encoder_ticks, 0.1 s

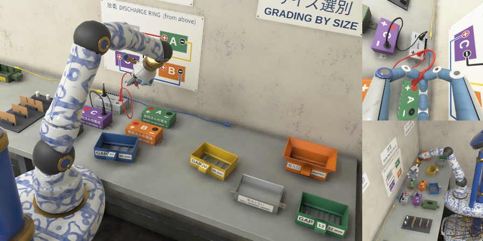R joints 18 22 4 97 47 60 -24, 575 21 1029, 32 60 -73, 94 -31 15, 8, tips 0 -15 131, 9 6 131, -8 6 131. Torso joints 473. Base. Camera -572 -617 1690, 79 30 -54, 39 -92 6
2249,2293,2093,3156,2585,2726,1779,8,0,-15,131,9,6,131,-8,6,131,473,0,0,2048

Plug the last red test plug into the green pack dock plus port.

2274,2401,2097,3087,2628,2724,1731,0,0,-1,121,3,-7,123,-5,-6,124,473,0,0,2048
